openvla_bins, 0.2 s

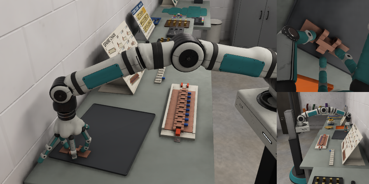R -241 211 1001, 1 87 50, 82 28 -50, 54, tips 0 -35 147, 113 -36 129, 21 28 146, -21 28 147, -113 -36 129. Base. Camera 703, -2 -87 -50

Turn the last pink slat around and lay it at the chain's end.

128 129 129 128 128 128 88 128 128 128 128 128 128 128 128 128 128 128 128 128 128 128 128 128 128
